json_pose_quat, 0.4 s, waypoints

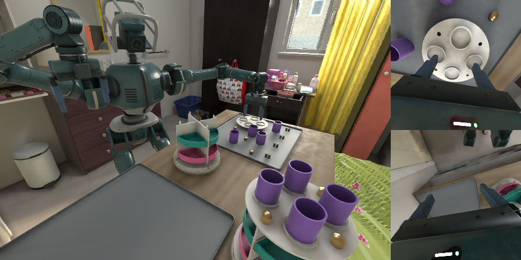R 370 -261 1068, 0 0 -100, -26 96 0, 110. L 408 514 861, 0 -1 -100, -94 -34 1, 82. Base. Camera 970 -287 1240, -72 52 -46, 57 82 2
{"right": {"position": [0.370, -0.261, 1.068], "rotation": [0.001, -0.133, 0.991, -0.001], "gripper": 0.110}, "left": {"position": [0.408, 0.514, 0.861], "rotation": [0.005, 0.819, -0.574, 0.002], "gripper": 0.082}, "base": [0.000, 0.000, 0.000]}

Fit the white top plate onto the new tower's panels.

{"left": {"position": [0.408, 0.513, 0.843], "rotation": [0.001, 0.819, -0.574, -0.001]}}
